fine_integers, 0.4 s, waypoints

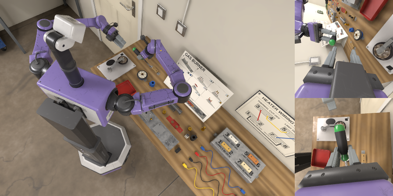R 507 -137 215, 15 49 -86, 96 -29 0, 28. L 536 15 224, -18 -89 -42, 8 41 -91, 46. Base. Camera -275 -451 1250, 44 13 -89, 40 -92 7
50720,-13741,21506,-22102,-16404,-6129,2835,53567,1526,22405,-2567,-25492,16239,4601,0,0,0

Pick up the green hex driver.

51743,-7917,18724,-20895,-16886,-6500,1201,53581,1441,22364,-2577,-25511,16212,4601,-5,0,0
